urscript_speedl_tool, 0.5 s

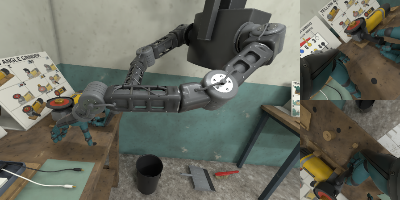R -246 367 549, -99 12 0, 12 98 16, 33, tips 15 22 124, 24 70 125, 6 71 125, -10 40 66. L -236 374 399, 1 100 0, 97 -1 -23, 96, tips 15 12 123, 21 -106 124, 4 -106 125, -13 -107 122. Base. Camera 427, 4 43 90, 99 -10 0

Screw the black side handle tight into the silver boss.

speedl(in_tool([0.001, -0.001, -0.001, -0.01, 0.01, 0.00]), a=5) # right
rq_move(190) # right
set_thumb([0.001, 0.012, 0.000]) # right
set_index([0.000, -0.009, 0.000]) # right
set_middle([0.000, -0.011, 0.000]) # right
set_ring([0.000, 0.000, 0.000]) # right
speedl(in_tool([0.000, 0.000, 0.000, 0.00, 0.00, 0.00]), a=5) # left
rq_move(0) # left
set_thumb([0.000, 0.000, 0.000]) # left
set_index([0.000, 0.000, 0.000]) # left
set_middle([0.000, 0.000, 0.000]) # left
set_ring([0.000, 0.000, 0.000]) # left
set_base([0.000, 0.000, 0.000])
